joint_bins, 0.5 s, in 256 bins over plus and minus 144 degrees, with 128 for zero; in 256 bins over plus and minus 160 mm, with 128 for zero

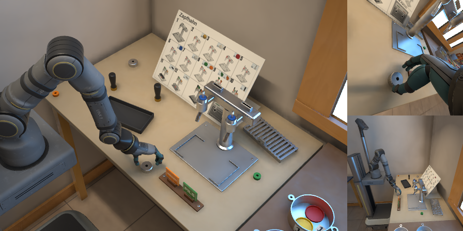R joints 41 37 5 134 5 -28 -5, 367 -207 37, 0 0 -100, 80 -60 0, 53, tips 13 6 105, 20 72 106, 6 72 105. Torso joints 578. Base. Camera -179 -879 1198, 48 48 -73, 72 -70 1

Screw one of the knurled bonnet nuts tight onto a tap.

128 131 128 127 128 127 128 169 128 128 128 128 128 128 128 128 128 128 128 128 128
